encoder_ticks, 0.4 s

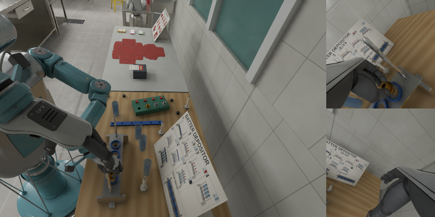R joints 121 31 -50 73 66 -114 32, 553 -249 542, 0 0 -100, 100 0 0, 96, tips 15 -12 123, 21 106 124, 4 106 125. L joints 83 -3 -87 85 35 -94 90, 514 -88 129, 1 0 -100, -100 -9 -1, 14, tips 16 -31 124, 24 -60 126, 7 -61 125. Torso joints 261. Base. Camera 707 -406 856, -4 73 -69, 98 16 11
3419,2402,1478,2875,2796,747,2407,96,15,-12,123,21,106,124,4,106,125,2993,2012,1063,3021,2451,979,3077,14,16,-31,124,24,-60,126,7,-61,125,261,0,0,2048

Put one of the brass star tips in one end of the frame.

3420,2402,1478,2875,2797,747,2407,96,15,-12,123,21,106,124,4,106,125,2979,2011,1032,3005,2440,1010,3093,0,17,-44,120,23,-53,123,6,-55,123,261,0,0,2048
